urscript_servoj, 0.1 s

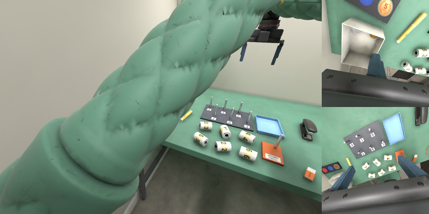R joints 117 4 -101 56 -63 97 -129, 907 116 338, 0 0 -100, 0 -100 0, 110. L joints 132 -17 131 103 -135 -74 -40, 695 464 144, -21 -12 -97, 32 -95 5, 0. Torso joints 487. Camera 137 56 471, 68 53 -50, 61 -79 -1
servoj([2.0379, 0.0762, -1.7660, 0.9828, -1.1060, 1.6993, -2.2489]) # right
rq_move(0) # right
servoj([2.3033, -0.2984, 2.2875, 1.7898, -2.3612, -1.2880, -0.6908]) # left
rq_move(255) # left
set_torso([0.487])

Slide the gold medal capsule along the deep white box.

servoj([2.0382, 0.0771, -1.7661, 0.9844, -1.1063, 1.6985, -2.2484]) # right
servoj([2.3816, -0.2844, 2.3770, 1.8900, -2.3150, -1.0278, -0.7139]) # left
